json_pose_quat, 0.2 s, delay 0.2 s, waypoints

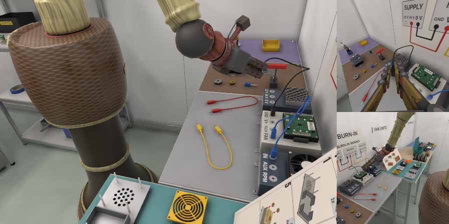R 630 -309 209, 72 42 -55, 44 -89 -11, 11. Base. Camera 350 -933 541, 1 81 -58, 99 -8 -10
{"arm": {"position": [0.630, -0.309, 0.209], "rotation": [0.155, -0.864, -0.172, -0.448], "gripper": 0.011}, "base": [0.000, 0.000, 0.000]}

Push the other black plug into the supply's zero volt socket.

{"arm": {"position": [0.632, -0.289, 0.199], "rotation": [0.072, -0.773, 0.040, -0.629], "gripper": 0.000}, "base": [0.001, -0.001, 0.000]}
